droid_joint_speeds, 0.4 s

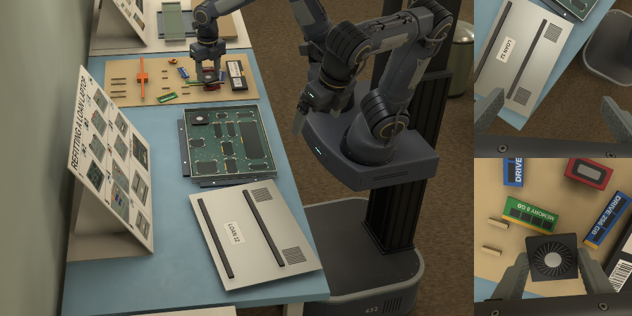R joints -40 43 -77 105 30 55 30, 423 -322 833, 0 -1 -100, -96 -28 0, 54. L joints -2 1 -27 69 -1 102 -94, 359 412 1114, 11 -26 -96, -92 -39 0, 110. Torso joints 402. Base. Camera 866 1501 1907, -23 -76 -60, -96 28 1

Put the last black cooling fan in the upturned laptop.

[-0.41, 0.18, 0.30, -0.09, -0.02, 0.01, -0.01, 0.60, 0.00, 0.00, 0.00, 0.00, 0.00, 0.00, 0.00, 0.00, 0.001, 0.000, 0.000, 0.000]
